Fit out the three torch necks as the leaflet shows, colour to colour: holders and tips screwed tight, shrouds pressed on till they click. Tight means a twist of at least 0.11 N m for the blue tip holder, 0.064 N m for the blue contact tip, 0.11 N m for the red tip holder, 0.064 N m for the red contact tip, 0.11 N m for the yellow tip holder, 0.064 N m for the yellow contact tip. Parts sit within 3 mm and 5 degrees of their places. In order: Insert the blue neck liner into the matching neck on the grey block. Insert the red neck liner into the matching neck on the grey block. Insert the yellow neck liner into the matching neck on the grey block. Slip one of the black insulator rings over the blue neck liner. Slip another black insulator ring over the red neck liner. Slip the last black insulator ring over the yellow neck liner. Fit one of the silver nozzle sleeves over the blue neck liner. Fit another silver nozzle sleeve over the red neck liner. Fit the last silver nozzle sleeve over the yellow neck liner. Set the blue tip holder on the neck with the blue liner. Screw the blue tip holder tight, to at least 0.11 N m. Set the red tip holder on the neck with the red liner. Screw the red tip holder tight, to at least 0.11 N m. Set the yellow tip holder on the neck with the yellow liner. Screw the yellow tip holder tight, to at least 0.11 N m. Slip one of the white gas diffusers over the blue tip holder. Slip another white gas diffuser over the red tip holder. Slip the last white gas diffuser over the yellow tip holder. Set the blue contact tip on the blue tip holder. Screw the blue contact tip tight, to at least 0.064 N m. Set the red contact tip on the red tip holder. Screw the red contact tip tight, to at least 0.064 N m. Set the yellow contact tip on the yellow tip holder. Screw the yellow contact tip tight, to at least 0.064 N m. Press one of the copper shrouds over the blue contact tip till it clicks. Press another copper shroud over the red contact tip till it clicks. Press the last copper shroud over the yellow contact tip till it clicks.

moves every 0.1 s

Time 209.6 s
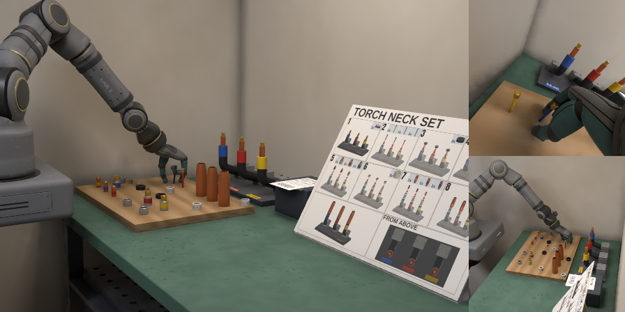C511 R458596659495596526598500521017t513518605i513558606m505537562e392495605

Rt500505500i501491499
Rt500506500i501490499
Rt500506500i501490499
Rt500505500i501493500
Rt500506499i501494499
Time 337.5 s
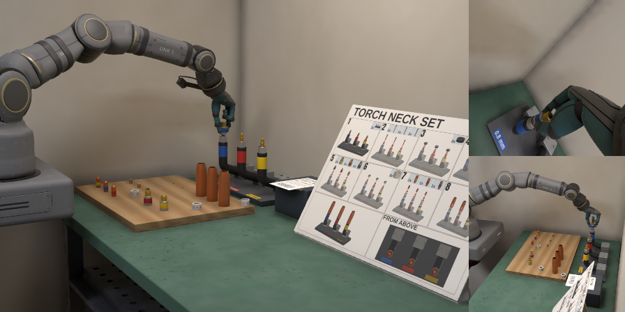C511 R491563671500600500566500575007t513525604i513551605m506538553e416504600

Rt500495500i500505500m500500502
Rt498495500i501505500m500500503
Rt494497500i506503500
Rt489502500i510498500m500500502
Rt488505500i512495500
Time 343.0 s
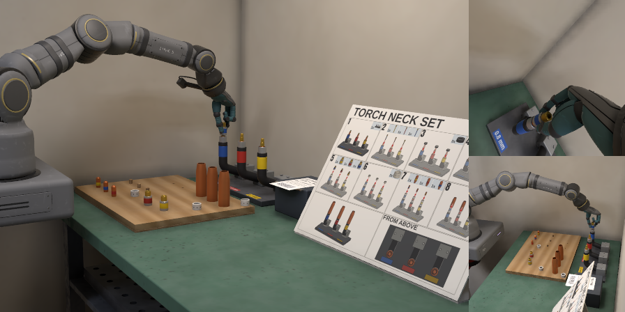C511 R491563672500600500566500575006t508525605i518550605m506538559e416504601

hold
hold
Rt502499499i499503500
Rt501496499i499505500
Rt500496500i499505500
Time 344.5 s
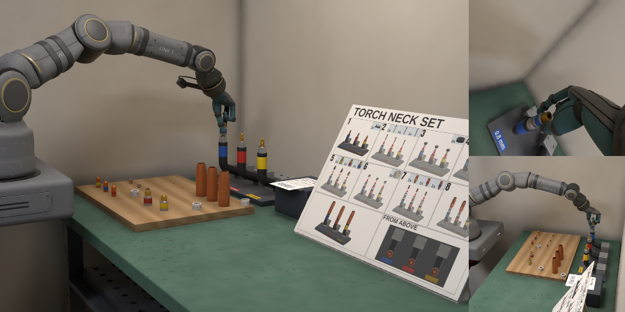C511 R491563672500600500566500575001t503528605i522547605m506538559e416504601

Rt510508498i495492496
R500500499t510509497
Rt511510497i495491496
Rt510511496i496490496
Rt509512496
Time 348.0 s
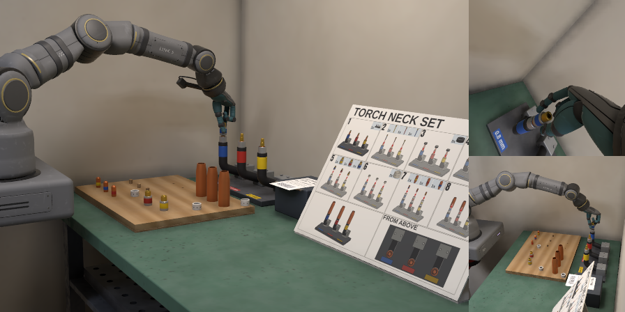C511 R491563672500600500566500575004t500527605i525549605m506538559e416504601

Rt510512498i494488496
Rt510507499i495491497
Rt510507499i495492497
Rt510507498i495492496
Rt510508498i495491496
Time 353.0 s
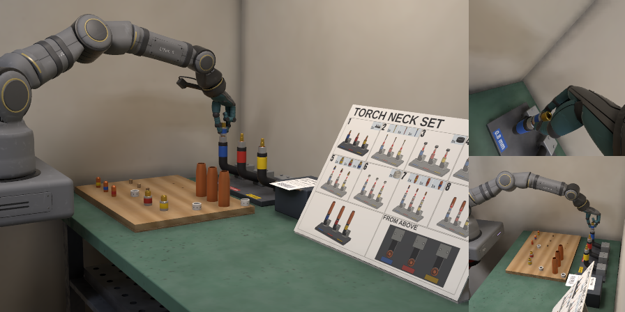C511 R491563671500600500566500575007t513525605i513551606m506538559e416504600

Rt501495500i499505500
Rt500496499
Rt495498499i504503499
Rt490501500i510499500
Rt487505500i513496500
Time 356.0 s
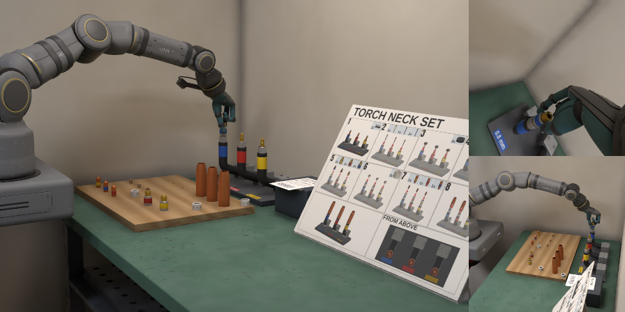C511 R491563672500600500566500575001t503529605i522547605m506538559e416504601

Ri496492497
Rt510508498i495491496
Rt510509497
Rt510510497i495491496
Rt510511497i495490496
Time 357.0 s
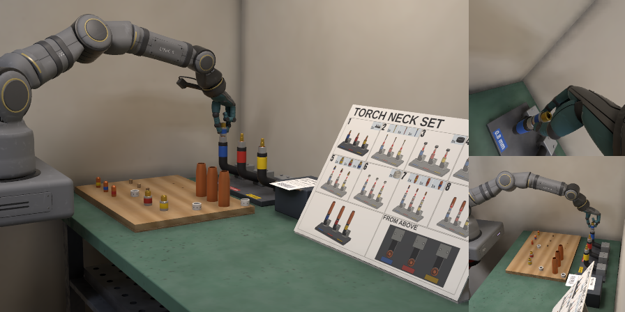C511 R491563671500600500566500575009t513523605i513553606m506538559e416504600

Rt499496500i500504500
Rt494498500i505502500
Rt489502500i511498500
Rt487506500i512495500
Rt491507499i508493499
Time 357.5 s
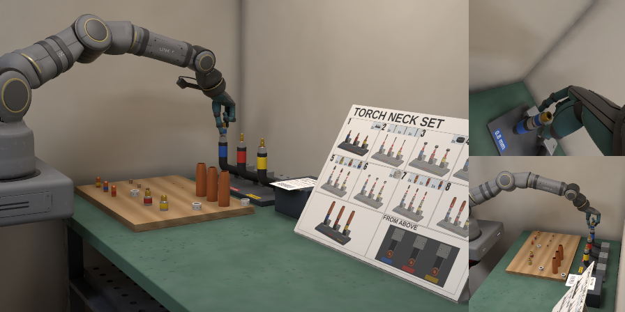C511 R491563672500600500566500575011t504522605i522554606m506538559e416504601

Rt499509499i501491498
Rt507511499i496488497
Rt510512498i494488496
Rt510507499i495491497
Rt510507499i495492497
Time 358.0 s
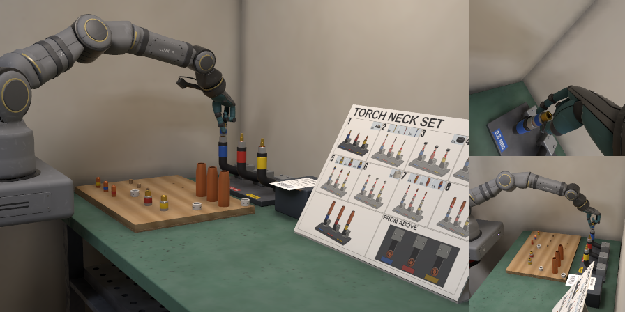C511 R491563671500600500566500575000t503530604i523546605m506538559e416504601

Rt510507499i494492497
Rt510508498
R500500499t511509497i495491496
Ri496490495
Rt510511496i496490495
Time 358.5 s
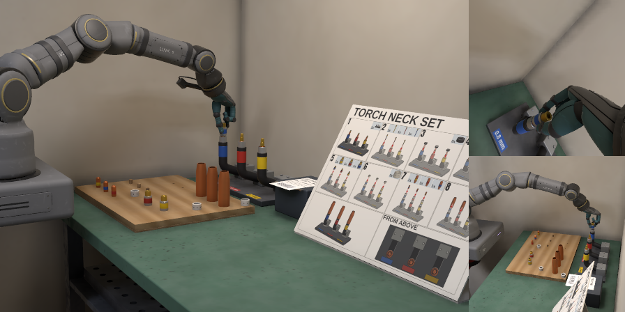C511 R491563672500600500566500575005t508526605i518550606m506538559e416504601

Rt509512496i497489496
hold
Rt503499500i499502500
Rt501496500i499504500
Rt500495500i499505500
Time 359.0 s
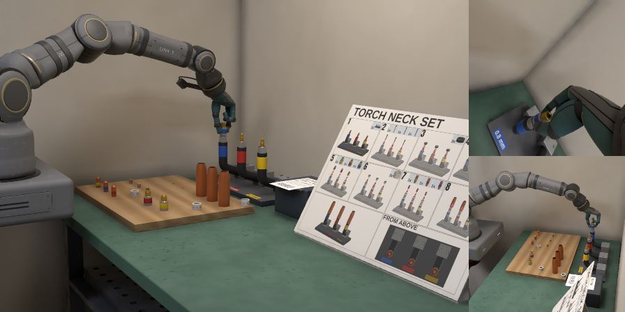C511 R491563671500600500566500575010t514523605i513554606m506538559e416504600

Rt496497500i503503500
Rt490500500i508500500
Rt487504500i512496500
Rt488506500i511494500
Rt496508499i505492499
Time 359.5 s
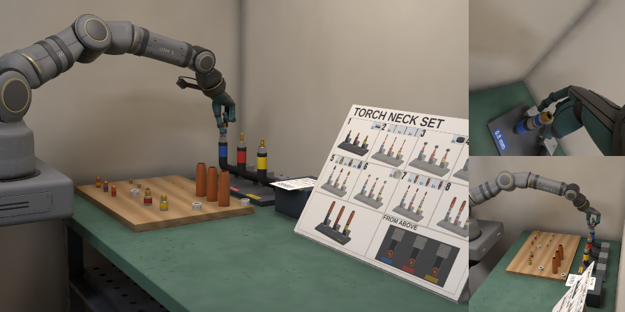C511 R491563671500600500566500575009t502523605i524553606m506538559e416504601

Rt504511499i497489498
Rt510513498i493487496
Rt511508499i494491497
hold
Rt510507499
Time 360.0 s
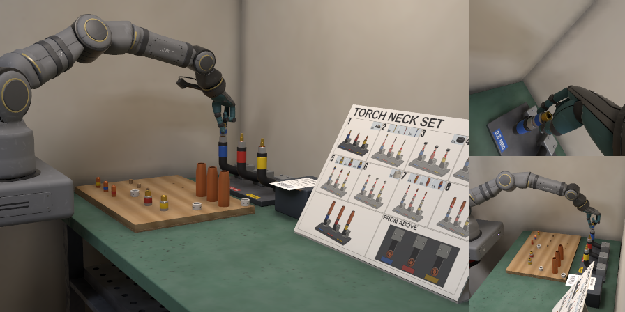C511 R491563672500600500566500575002t504528605i522548606m506538559e416504601

Rt510508498i496491496
Rt510509497i495491496
Rt510510497
Rt510511496i495490495
Rt509512496i496489496
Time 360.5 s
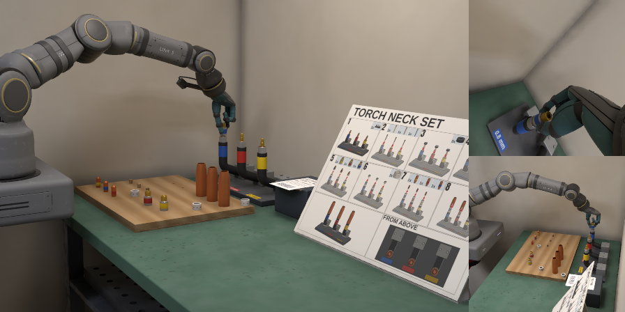C511 R491563671500600500566500575006t508526605i517550606m506538559e416504601

hold
Rt504499500i498501500
Rt502497500i499503500
Rt501495500i499505500
Rt498496500i501503500
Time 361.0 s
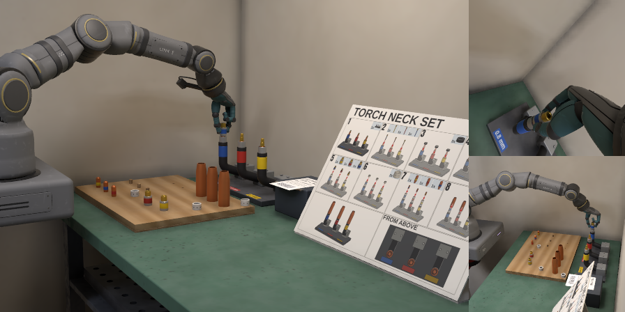C511 R491563671500600500566500575012t514522605i512555606m506538559e416504601

Rt493499500i507501500
Rt488503500i511497500
Rt487506500i512495500
Rt492507499i507493499
Rt501510499i500491498
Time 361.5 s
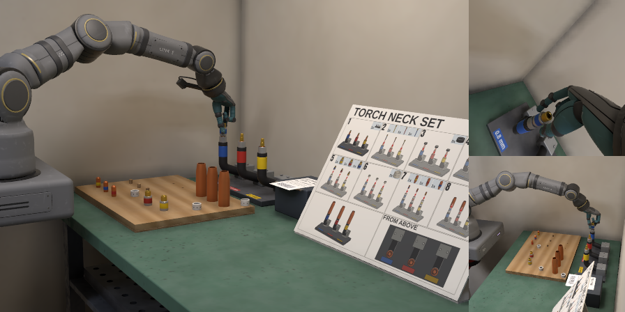C511 R491563671500600500566500575005t500526605i525550606m506538559e416504601

Rt508512499i495488497
Rt510512498i493488496
Rt510507499i495492497
Ri495492497
Rt511507498
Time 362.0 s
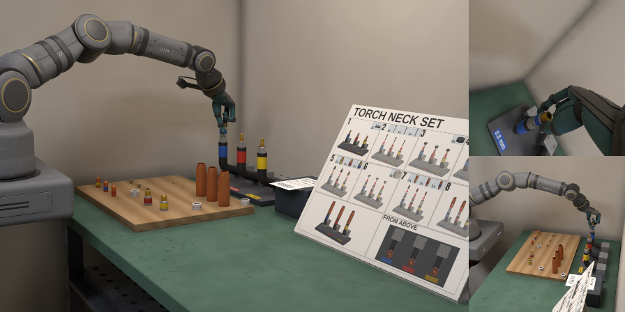C511 R491563672500600500566500575002t504528605i522548606m506538559e416504601

Ri495491496
Rt510509497
Rt510510496i495490495
hold
Rt509512496
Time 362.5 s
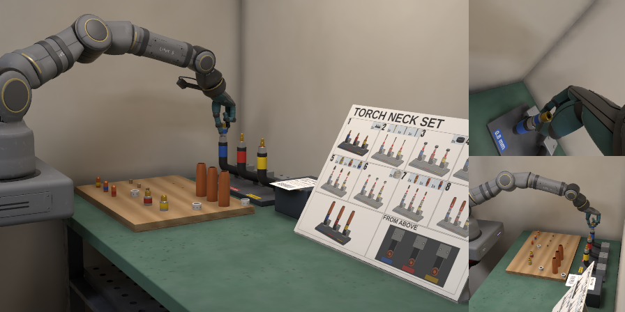C511 R491563672500600500566500575007t511525604i515551605m506538559e416504601

Ri499488496
Rt503498500i498502500
Rt502495500i499505500
Rt500495500
Rt495497500i504503500
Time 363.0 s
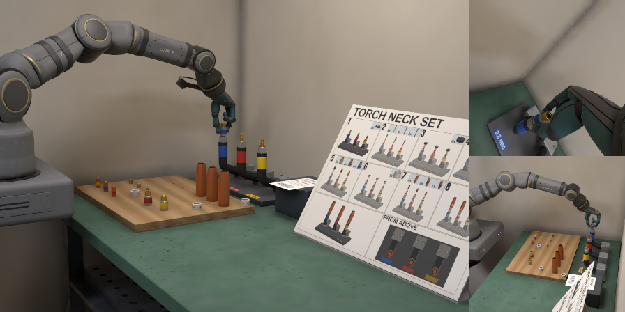C511 R491563671500600500566500575013t514521605i513555605m506538559e416504601

Rt489501500i509499500
Rt486505500i512495500
Rt490507500i510494500
Rt497509499i503492499
Rt505512499i496489498
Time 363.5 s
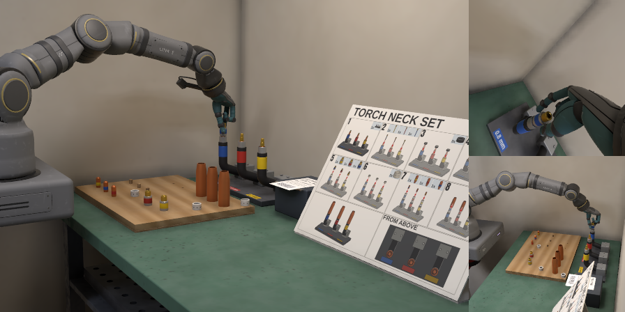C511 R491563671500600500566500575005t500526605i526550605m506538559e416504600

Rt509513498i493487496
Rt511507499i495491497
hold
R501500499i495492497
Rt510508498i495492496
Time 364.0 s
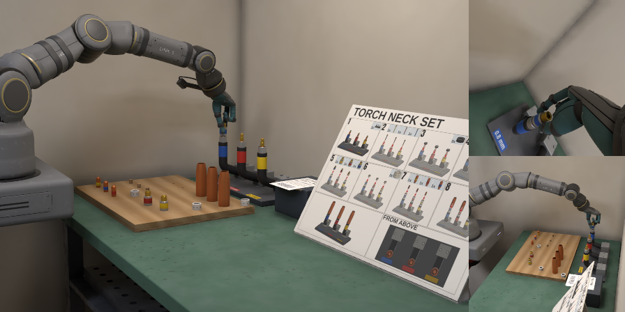C511 R491563672500600500566500575003t505527605i521548606m506538559e416504600

Rt510509497i494491495
Rt510510497i495490496
Rt510511496
Ri498489496
Rt507513496
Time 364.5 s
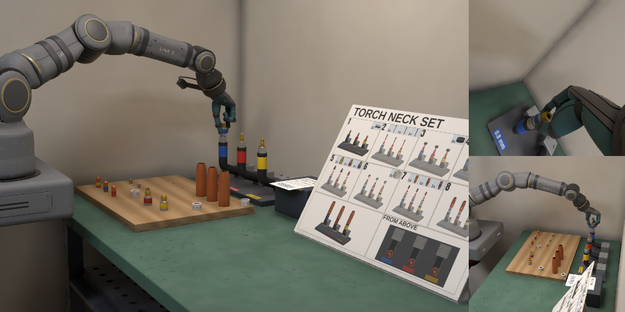C511 R491563671500600500566500575007t512525605i514551606m506538559e416504600

Rt502499500i498501500
Rt502496500i499504500
Rt501495500i499505500
Rt498497500i502503500
Rt491500500i507501500
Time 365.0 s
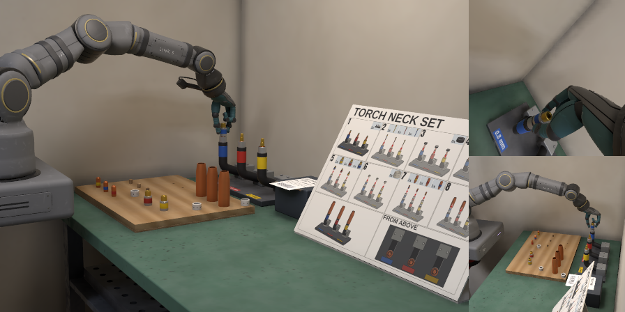C511 R491563671500600500566500575013t513520605i514555606m506538559e416504601

Rt487504500i511497500
Rt487506500i511494500
Rt494508499i506493499
Rt503510499i499490498
Rt509512498i494488496
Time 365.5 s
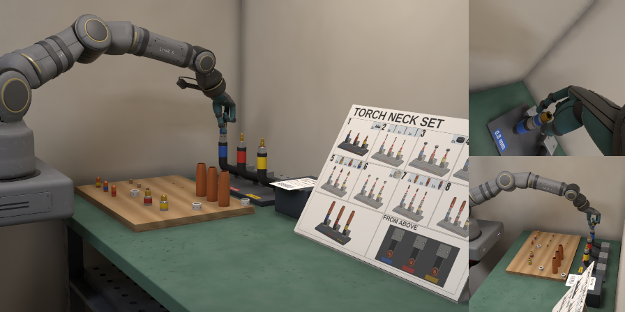C511 R491563671500600500566500575001t502529604i524547605m506538559e416504601

Rt511508499i494490497
hold
Rt510507499
Rt510508498i495491496
hold
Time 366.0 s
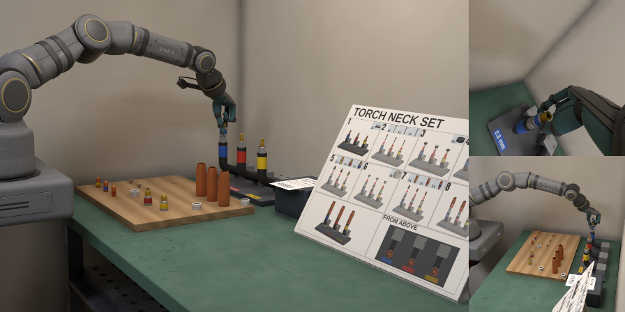C511 R491563671500600500566500575003t505527605i521549606m506538559e416504600

Rt510509497i494491496
Rt510511496
Rt510511496i496489496
hold
Rt504500500i498501500
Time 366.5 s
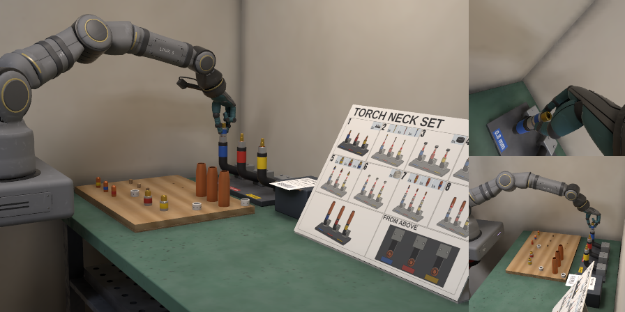C511 R491563671500600500566500575007t513525605i513551606m506538559e416504600

Rt502498500i499503500
Rt501496500i499505500
Rt499496499i500504499
Rt494498500i505502500
Rt489502500i511498500
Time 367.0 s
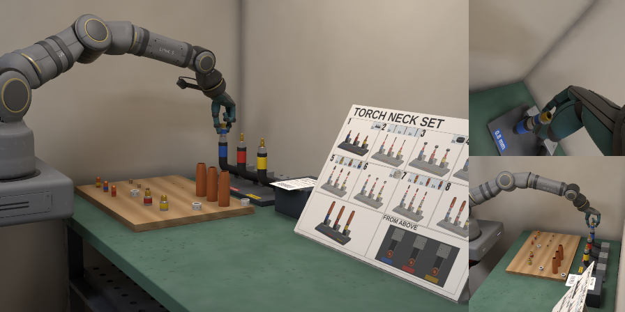C511 R491563672500600500566500575014t512520604i514556605m506538559e416504601

Rt487506500i512495500
Rt491507500i508493500
Rt499509500i501491499
Rt507511499i496489497
Rt510513498i494487496
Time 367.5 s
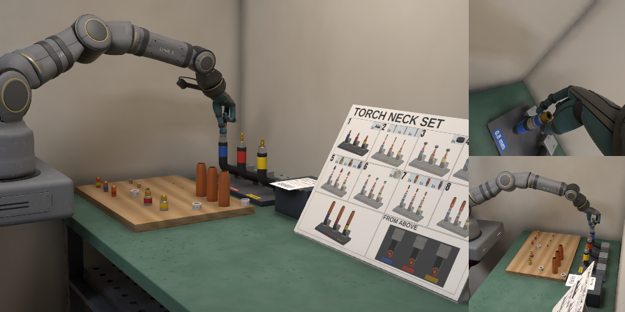C511 R491563672500600500566500575001t502529605i524547605m506538559e416504601

Rt511507499i495491497
Ri495492497
Rt510507498i494492496
Rt510508498
Rt510509497i495491496
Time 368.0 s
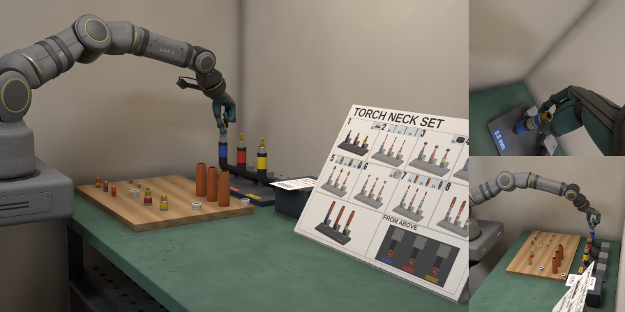C511 R491563672500600500566500575004t506527605i520549606m506538559e416504600

Ri495490496
Rt510511496
hold
Rt507513496
Rt502499500i498502500
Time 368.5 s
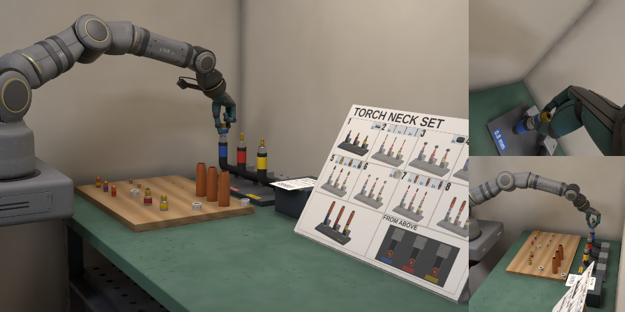C511 R491563671500600500566500575007t513524605i514551606m506538559e416504601

Rt501496500i498505500
hold
Rt497497499i503503499
Rt491500500i509500500
Rt487504500i512496500
